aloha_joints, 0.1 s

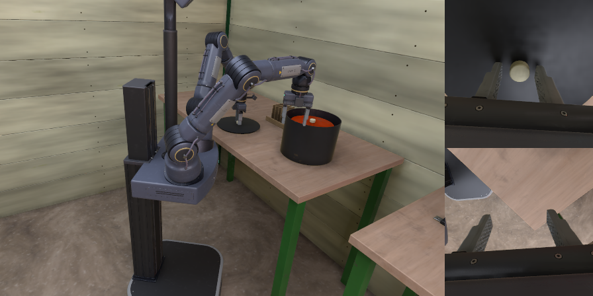R joints -25 41 20 65 -27 90 -45, 483 21 245, -1 0 -100, 100 0 -1, 75. L joints 54 12 -4 111 -15 41 -29, 238 523 30, 0 0 -100, 33 -94 0, 44. Torso joints 587. Base. Camera 296 -1179 681, -7 89 -44, 99 11 6
[0.940, 0.205, -0.077, 1.935, -0.262, 0.717, -0.499, 0.40, -0.430, 0.715, 0.348, 1.138, -0.480, 1.572, -0.786, 0.68, 0.587, 0.000, 0.000, 0.000]

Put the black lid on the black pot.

[0.937, 0.214, -0.083, 1.938, -0.262, 0.704, -0.500, 0.40, -0.430, 0.714, 0.348, 1.138, -0.480, 1.573, -0.786, 0.68, 0.587, 0.000, 0.000, 0.000]
